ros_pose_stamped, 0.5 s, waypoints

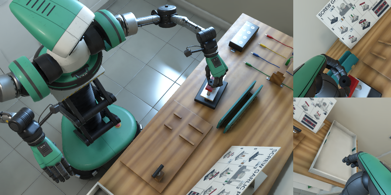R 456 -300 1169, 0 0 -100, 100 0 0, 96, tips 15 -12 123, 21 106 124, 4 106 125, -13 107 122, -28 104 102. L 535 407 1060, 2 0 -100, -98 17 -2, 21, tips 15 -27 124, 23 -64 125, 6 -62 124, -10 -42 56, -22 -42 51. Base. Camera 935 -289 2223, -39 32 -86, 65 76 -2
right_pose: {position: {x: 0.4560, y: -0.2996, z: 1.1685}, orientation: {x: 0.707, y: 0.707, z: 0.000, w: 0.000}}
right_gripper: {position: 0.0960}
right_thumb: {thumb_x: 0.0150, thumb_y: -0.0120, thumb_z: 0.1231}
right_index: {index_x: 0.0211, index_y: 0.1056, index_z: 0.1242}
right_middle: {middle_x: 0.0040, middle_y: 0.1063, middle_z: 0.1253}
right_ring: {ring_x: -0.0125, ring_y: 0.1067, ring_z: 0.1216}
right_little: {little_x: -0.0281, little_y: 0.1044, little_z: 0.1022}
left_pose: {position: {x: 0.5351, y: 0.4068, z: 1.0600}, orientation: {x: -0.643, y: 0.766, z: -0.006, w: 0.008}}
left_gripper: {position: 0.0209}
left_thumb: {thumb_x: 0.0150, thumb_y: -0.0269, thumb_z: 0.1240}
left_index: {index_x: 0.0234, index_y: -0.0639, index_z: 0.1250}
left_middle: {middle_x: 0.0061, middle_y: -0.0618, middle_z: 0.1243}
left_ring: {ring_x: -0.0101, ring_y: -0.0424, ring_z: 0.0561}
left_little: {little_x: -0.0219, little_y: -0.0418, little_z: 0.0509}
base: {forward: 0.0000, left: 0.0000, turn_left: 0.000}

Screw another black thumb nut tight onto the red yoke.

right_pose: {position: {x: 0.4571, y: -0.2989, z: 1.1680}, orientation: {x: 0.707, y: 0.707, z: 0.000, w: 0.000}}
left_pose: {position: {x: 0.5355, y: 0.4070, z: 1.0614}, orientation: {x: -0.642, y: 0.766, z: -0.004, w: 0.005}}
left_gripper: {position: 0.0070}
left_thumb: {thumb_x: 0.0168, thumb_y: -0.0390, thumb_z: 0.1209}
left_index: {index_x: 0.0225, index_y: -0.0574, index_z: 0.1231}
left_middle: {middle_x: 0.0065, middle_y: -0.0578, middle_z: 0.1231}
left_ring: {ring_x: -0.0097, ring_y: -0.0413, ring_z: 0.0572}
left_little: {little_x: -0.0212, little_y: -0.0410, little_z: 0.0515}
base: {forward: -0.0001, left: 0.0002, turn_left: 0.000}
